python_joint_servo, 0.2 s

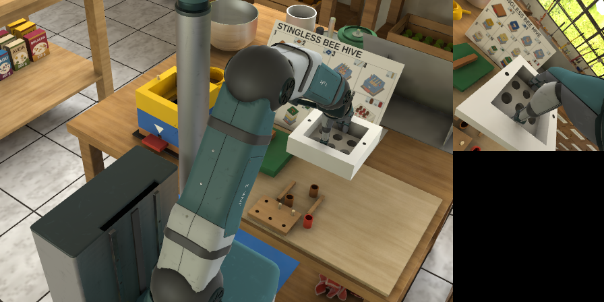R joints -91 24 103 14 -1, 40 595 232, 1 2 -100, -3 100 2, 87, tips 17 1 126, 21 106 124, 4 99 128. Torso joints 708. Base. Camera 379 -392 1053, -41 63 -66, 82 57 4
arm.servo_j([-1.581, 0.424, 1.804, 0.249, -0.022])
arm.gripper.move(0.087)
arm.move_thumb(0.017, 0.001, 0.126)
arm.move_index(0.021, 0.106, 0.124)
arm.move_middle(0.004, 0.099, 0.128)
torso.move(0.708)
base.move(0.000, 0.000, 0.000)

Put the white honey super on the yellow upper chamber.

arm.servo_j([-1.581, 0.421, 1.805, 0.250, -0.023])
arm.gripper.move(0.096)
arm.move_thumb(0.024, -0.046, 0.102)
arm.move_middle(-0.001, 0.138, 0.111)
base.move(-0.055, 0.000, 0.000)
